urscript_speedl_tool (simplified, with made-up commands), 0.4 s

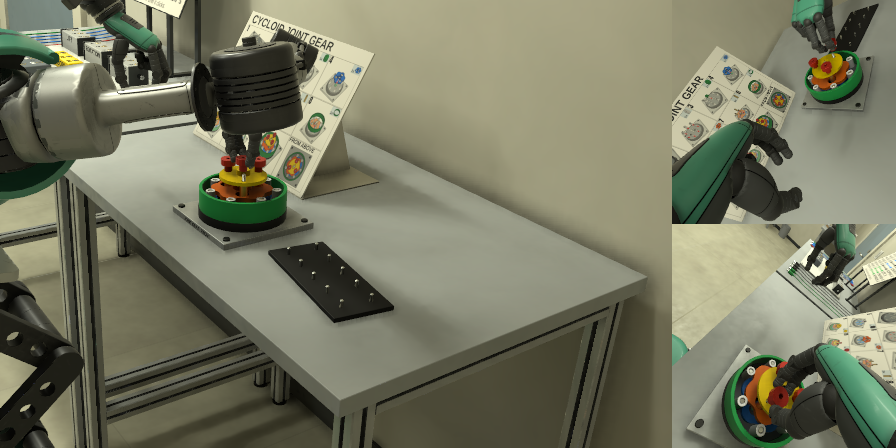R -119 488 1321, 0 100 -1, -59 1 81, 18, tips 15 30 124, 24 63 125, 6 62 126, -10 43 56, -22 42 51. L -339 447 1546, 0 100 0, -100 0 10, 36, tips 15 -21 125, 24 -72 126, 6 -72 125, -10 -40 66, -21 -39 59. Base. Camera 1469, 3 41 91, 100 -7 0

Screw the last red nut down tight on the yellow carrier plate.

right: speedl(in_tool([-0.005, 0.006, 0.011, -0.06, -0.03, 0.01]), a=5)
right: rq_move(248)
right: set_thumb([0.000, 0.000, 0.000])
right: set_index([0.000, 0.000, 0.000])
right: set_middle([0.000, 0.000, 0.000])
right: set_ring([0.000, 0.000, 0.000])
right: set_little([0.000, 0.000, 0.000])
left: speedl(in_tool([0.000, 0.000, 0.000, 0.00, 0.00, 0.00]), a=5)
left: rq_move(158)
left: set_thumb([0.000, 0.000, 0.000])
left: set_index([0.000, 0.000, 0.000])
left: set_middle([0.000, 0.000, 0.000])
left: set_ring([0.000, 0.000, 0.000])
left: set_little([0.000, 0.000, 0.000])
set_base([0.000, 0.000, 0.000])
